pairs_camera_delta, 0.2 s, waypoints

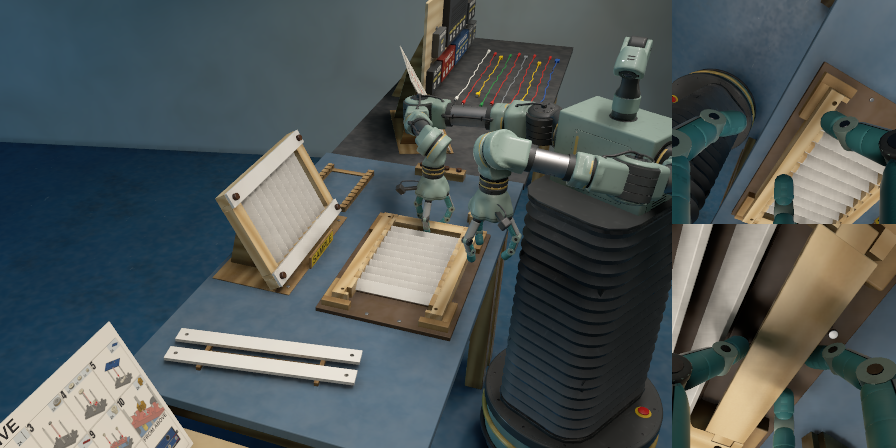R 266 -2 2070, 2 87 48, 37 -46 81, 47, tips 0 -40 147, 22 14 146, -25 14 146. L 328 56 1619, 0 87 50, -79 30 -53, 68, tips 0 42 147, 37 -21 146, -36 -21 146. Base. Camera 1886, 0 -87 -50

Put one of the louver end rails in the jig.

R: position x=-1 y=-15 z=-8 grip=+8 thumb thumb_x=+0 thumb_y=-3 thumb_z=+0 index index_x=+5 index_y=+2 index_z=+0 middle middle_x=-5 middle_y=+3 middle_z=+0 | L: position x=+0 y=+0 z=+0 thumb thumb_x=+0 thumb_y=-1 thumb_z=+0 index index_x=+0 index_y=+0 index_z=+0 middle middle_x=+0 middle_y=+0 middle_z=+0 | base forward=+0 left=+0 turn_left=+0.0
